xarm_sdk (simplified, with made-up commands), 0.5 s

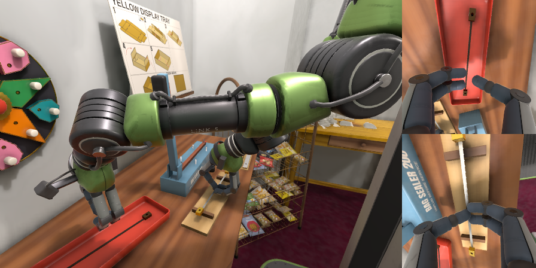R 412 150 28, 20 -2 -98, -97 10 -20, 0, tips 0 -6 128, 12 6 130, -12 6 130. L 589 390 78, 6 -2 -100, 93 -35 7, 9, tips 0 14 129, 12 -13 131, -12 -13 131. Base. Camera 296 620 382, 31 -88 -35, -94 -34 2
right.set_servo_cartesian([412.2, 150.2, 27.9, -168.4, 0.0, -95.6])
right.set_gripper_position(0)
right.move_thumb(0.0, -5.9, 128.0)
right.move_index(11.5, 6.2, 129.8)
right.move_middle(-11.5, 6.1, 129.7)
left.set_servo_cartesian([589.2, 389.5, 77.6, 176.0, 0.0, 69.2])
left.set_gripper_position(60)
left.move_thumb(0.0, 13.5, 129.4)
left.move_index(11.5, -12.5, 130.6)
left.move_middle(-11.5, -12.6, 130.6)
base.move(0.0, 0.0, 0.0)

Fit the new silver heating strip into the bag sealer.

right.set_servo_cartesian([413.5, 148.2, 38.4, -168.3, 0.0, -95.6])
right.move_thumb(0.0, -4.5, 127.3)
right.move_index(11.5, 4.2, 128.8)
right.move_middle(-11.5, 4.6, 129.6)
left.set_servo_cartesian([588.9, 389.5, 77.7, 176.0, -0.1, 69.2])
left.set_gripper_position(61)
left.move_thumb(0.0, 14.1, 129.2)
left.move_index(11.5, -12.0, 130.0)
left.move_middle(-11.5, -12.1, 130.0)
